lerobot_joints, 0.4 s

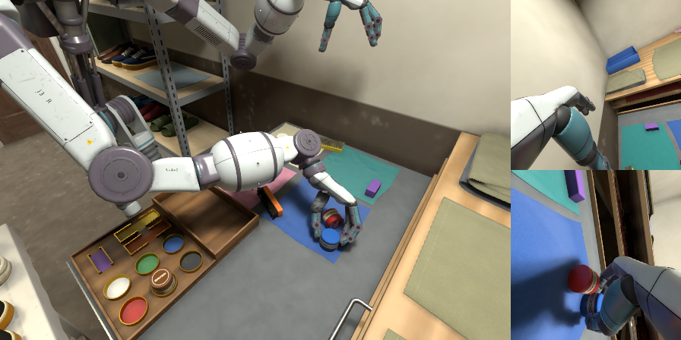R joints 56 4 -64 69 -17 -82 32, 771 38 34, 16 -65 -74, 97 24 0, 42, tips 21 25 153, 30 87 155, 6 89 155. L joints 36 44 5 126 32 -96 29, 634 427 420, 17 4 -98, -96 -22 -18, 119, tips 21 14 152, 30 -130 154, 6 -130 154. Torso joints 526. Base. Camera 804 -412 606, -39 66 -64, 87 50 -2
{"right_j1.pos": 56.0, "right_j2.pos": 3.6, "right_j3.pos": -64.3, "right_j4.pos": 69.2, "right_j5.pos": -16.9, "right_j6.pos": -82.3, "right_j7.pos": 31.8, "right_grip.pos": 35, "right_thumb_x.pos": 21.4, "right_thumb_y.pos": 25.1, "right_thumb_z.pos": 153.0, "right_index_x.pos": 30.0, "right_index_y.pos": 86.8, "right_index_z.pos": 154.8, "right_middle_x.pos": 5.5, "right_middle_y.pos": 88.6, "right_middle_z.pos": 154.6, "left_j1.pos": 35.8, "left_j2.pos": 44.3, "left_j3.pos": 5.0, "left_j4.pos": 125.6, "left_j5.pos": 32.3, "left_j6.pos": -96.4, "left_j7.pos": 29.0, "left_grip.pos": 100, "left_thumb_x.pos": 21.4, "left_thumb_y.pos": 13.5, "left_thumb_z.pos": 151.9, "left_index_x.pos": 29.9, "left_index_y.pos": -129.6, "left_index_z.pos": 153.6, "left_middle_x.pos": 5.8, "left_middle_y.pos": -130.1, "left_middle_z.pos": 154.5, "t1.pos": 526.0, "forward.pos": 0.0, "left.pos": 0.0, "turn_left.pos": 0.0}

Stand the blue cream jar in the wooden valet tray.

{"right_j1.pos": 56.4, "right_j2.pos": 6.5, "right_j3.pos": -61.9, "right_j4.pos": 76.7, "right_j5.pos": -13.3, "right_j6.pos": -85.3, "right_j7.pos": 30.0, "right_grip.pos": 23, "right_thumb_x.pos": 22.2, "right_thumb_y.pos": 43.0, "right_thumb_z.pos": 149.4, "right_index_x.pos": 29.7, "right_index_y.pos": 75.3, "right_index_z.pos": 152.5, "right_middle_x.pos": 5.8, "right_middle_y.pos": 81.1, "right_middle_z.pos": 152.4, "left_j1.pos": 35.9, "left_j2.pos": 44.3, "left_j3.pos": 5.0, "left_j4.pos": 125.6, "left_j5.pos": 32.3, "left_j6.pos": -96.5, "left_j7.pos": 29.0, "left_grip.pos": 100, "left_thumb_x.pos": 21.4, "left_thumb_y.pos": 13.5, "left_thumb_z.pos": 151.9, "left_index_x.pos": 30.0, "left_index_y.pos": -129.6, "left_index_z.pos": 153.6, "left_middle_x.pos": 5.8, "left_middle_y.pos": -130.1, "left_middle_z.pos": 154.5, "t1.pos": 525.9, "forward.pos": -0.1, "left.pos": 0.0, "turn_left.pos": 0.0}
